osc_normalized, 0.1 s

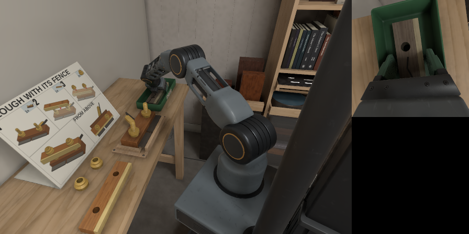R 647 -331 29, 22 -62 -75, -94 -35 1, 69. Base. Camera -30 461 580, 47 -66 -59, -82 -57 -2

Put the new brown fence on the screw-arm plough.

[0.001, 0.000, 0.012, 0.000, 0.000, 0.000, -0.46, 0.000, 0.000, 0.000]
